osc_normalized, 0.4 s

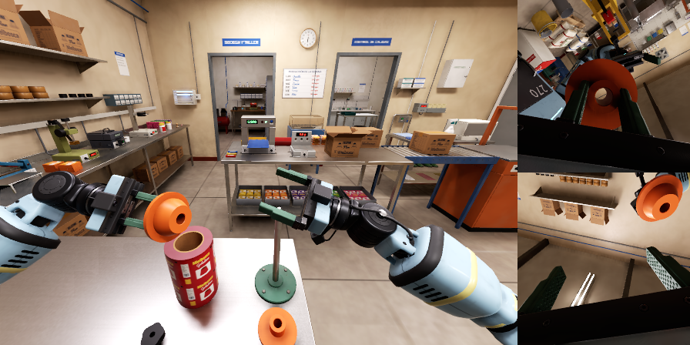R 475 43 396, 14 96 24, -94 21 -27, 110. L 389 266 359, 6 -98 -20, 70 -10 71, 39. Base. Camera 108 16 594, 90 15 -40, 17 -99 0

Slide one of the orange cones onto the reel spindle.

[0.027, 0.015, 0.027, 0.133, 0.094, -0.102, -1.00, 0.372, -0.502, 0.216, -0.466, 0.252, -0.217, 0.46, 0.000, 0.000, 0.000]
